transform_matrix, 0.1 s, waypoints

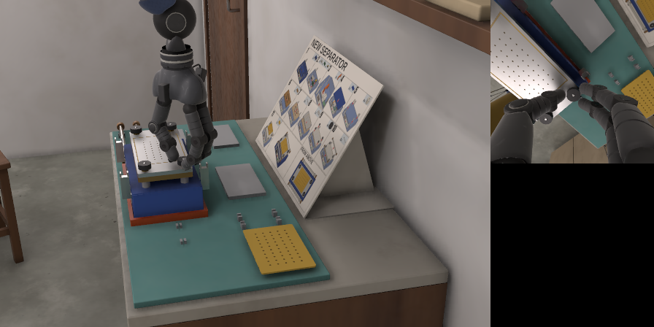R 660 -77 134, -1 0 -100, 72 -70 0, 23, tips 0 -24 176, 15 22 178, -15 22 178. Base. Camera 577 -1286 650, 15 90 -41, 98 -18 -2
matrix: 0.697 0.717 -0.007 0.660 0.717 -0.697 -0.004 -0.077 -0.008 -0.002 -1.000 0.134; gripper: 0.023; thumb: 0.000 -0.024 0.176; index: 0.015 0.022 0.178; middle: -0.015 0.022 0.178
base: 0.000 0.000 0.000

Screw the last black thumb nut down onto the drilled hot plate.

matrix: 0.329 0.944 -0.009 0.658 0.944 -0.329 0.002 -0.077 -0.001 -0.009 -1.000 0.135; gripper: 0.016; thumb: 0.000 -0.020 0.176; index: 0.015 0.018 0.178; middle: -0.015 0.018 0.178
